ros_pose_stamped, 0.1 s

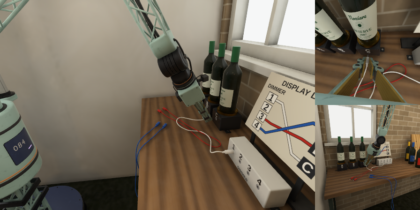R 984 48 62, 50 22 -83, 0 -97 -26, 13. Camera 724 -607 466, 4 90 -44, 100 -7 -6
pose: {position: {x: 0.9841, y: 0.0479, z: 0.0616}, orientation: {x: -0.957, y: 0.032, z: -0.259, w: 0.125}}
gripper: {position: 0.0125}

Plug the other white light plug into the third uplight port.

pose: {position: {x: 0.9926, y: 0.0478, z: 0.0616}, orientation: {x: -0.957, y: 0.033, z: -0.260, w: 0.127}}
gripper: {position: 0.0000}
